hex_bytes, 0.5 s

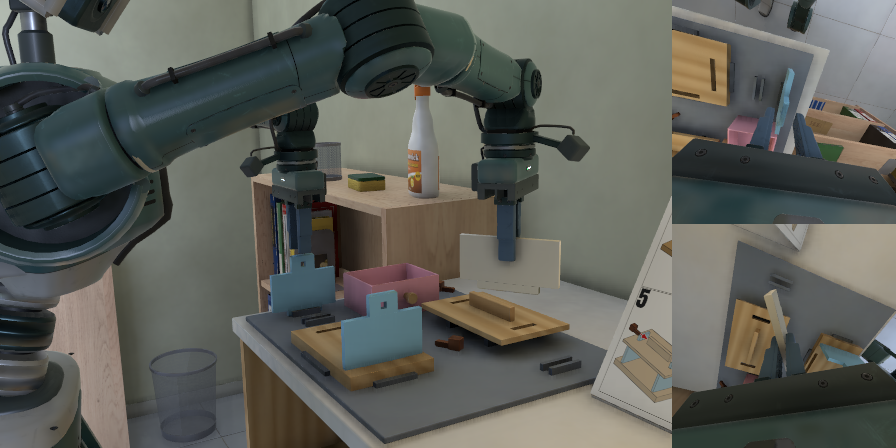R 216 193 822, 1 100 0, -51 0 -86, 7. L -67 220 1037, 0 100 0, -44 0 90, 28. Base. Camera 347, -1 18 98, 100 4 0

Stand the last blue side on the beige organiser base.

800800800800800800FFF7F47F8A088007E67FEBFA800800800
